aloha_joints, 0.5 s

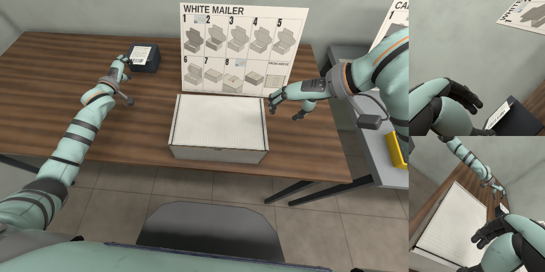R joints 38 49 -11 129 115 -109 24, 397 -159 217, 6 0 -100, 31 95 2, 40, tips 13 13 105, 18 66 106, 4 66 106. L joints 21 34 -6 87 8 -14 34, 639 348 105, 76 -4 -65, -65 3 -76, 34, tips 13 -16 104, 17 -63 105, 3 -63 105. Torso joints 241. Base. Head 6 54. Camera 129 7 568, 47 6 -88, 10 -100 -1
[0.363, 0.599, -0.099, 1.511, 0.138, -0.237, 0.600, 0.43, 0.013, -0.016, 0.104, 0.017, -0.063, 0.105, 0.003, -0.063, 0.105, 0.668, 0.850, -0.193, 2.248, 2.004, -1.907, 0.416, 0.50, 0.013, 0.013, 0.105, 0.018, 0.066, 0.106, 0.004, 0.066, 0.106, 0.241, 0.000, 0.000, 0.000, 0.098, 0.949]

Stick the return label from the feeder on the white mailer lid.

[0.393, 0.461, -0.005, 1.383, -0.008, -0.104, 0.515, 0.43, 0.013, -0.016, 0.104, 0.017, -0.064, 0.105, 0.003, -0.063, 0.105, 0.663, 0.855, -0.187, 2.245, 2.003, -1.905, 0.415, 0.51, 0.013, 0.012, 0.104, 0.018, 0.066, 0.106, 0.004, 0.066, 0.106, 0.241, 0.000, 0.000, 0.000, 0.099, 0.948]
